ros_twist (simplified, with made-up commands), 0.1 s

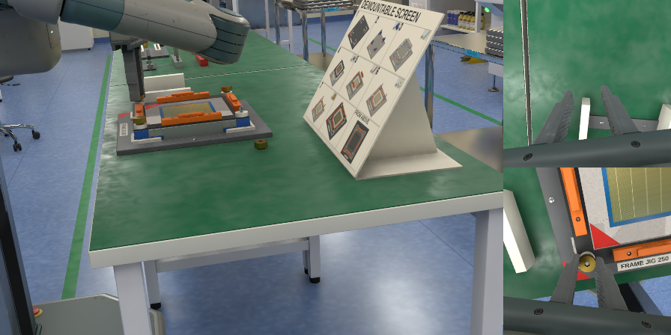R 284 113 67, 0 0 -100, -34 -94 0, 25. L 478 455 130, 0 -1 -100, 24 -97 1, 46. Base. Camera 299 -1424 385, 15 93 -33, 98 -19 -7

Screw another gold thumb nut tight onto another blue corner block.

right_twist: {linear: {x: 0.000, y: 0.000, z: 0.000}, angular: {x: 0.00, y: 0.00, z: 0.00}}
right_gripper: {position: 0.000}
left_twist: {linear: {x: 0.000, y: 0.000, z: 0.000}, angular: {x: 0.00, y: 0.00, z: 0.00}}
left_gripper: {position: 0.046}
cmd_vel: {linear: {x: 0.000, y: 0.000}, angular: {z: 0.00}}
